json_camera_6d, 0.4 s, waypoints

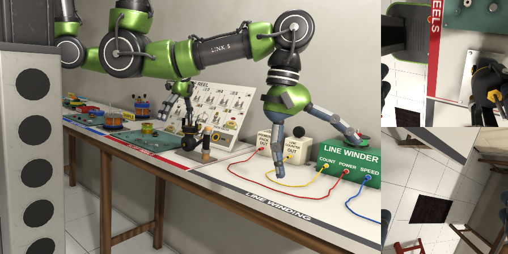R 239 52 563, 47 88 -6, 85 -47 -24, 126, tips 0 -75 146, 12 74 147, -12 74 147. L -52 -30 1084, -21 98 5, 66 10 75, 126, tips 0 78 144, 12 -74 147, -12 -73 147. Base. Camera 338, 7 -98 -21
{"right": {"position": [0.239, 0.052, 0.563], "rotation": [0.241, -0.063, 0.969, 0.850, -0.467, -0.242], "gripper": 0.126, "thumb": [0.000, -0.075, 0.146], "index": [0.012, 0.074, 0.147], "middle": [-0.012, 0.074, 0.147]}, "left": {"position": [-0.052, -0.030, 1.084], "rotation": [-0.724, -0.190, 0.663, 0.658, 0.099, 0.747], "gripper": 0.126, "thumb": [0.000, 0.078, 0.144], "index": [0.012, -0.074, 0.147], "middle": [-0.012, -0.073, 0.147]}, "base": [0.000, 0.000, 0.000]}

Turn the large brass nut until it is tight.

{"right": {"position": [0.240, 0.053, 0.563], "rotation": [0.241, -0.063, 0.968, 0.850, -0.467, -0.242], "gripper": 0.126, "thumb": [0.000, -0.075, 0.146], "index": [0.012, 0.074, 0.147], "middle": [-0.012, 0.074, 0.147]}, "left": {"position": [-0.048, -0.030, 1.084], "rotation": [-0.720, -0.190, 0.668, 0.663, 0.097, 0.742], "gripper": 0.126, "thumb": [0.000, 0.076, 0.145], "index": [0.012, -0.074, 0.147], "middle": [-0.012, -0.074, 0.147]}, "base": [0.000, 0.000, 0.000]}
